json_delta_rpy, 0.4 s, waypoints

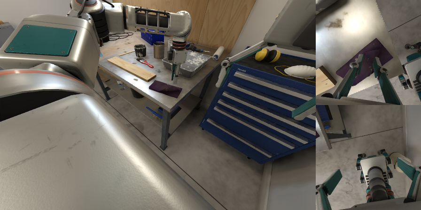R 419 6 1144, 0 0 -100, 0 -100 0, 144. L 605 342 956, -1 0 -100, -64 -77 0, 29. Camera 132 53 1319, 51 45 -74, 67 -75 0

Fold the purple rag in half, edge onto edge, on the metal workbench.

{"right": {"position": {"x": 0.1, "y": 0.1, "z": -0.5}, "rotation": {"roll": 0.0, "pitch": 0.1, "yaw": 0.0}}, "left": {"position": {"x": 5.7, "y": -3.1, "z": -43.8}, "rotation": {"roll": 0.0, "pitch": -0.7, "yaw": -5.4}}}
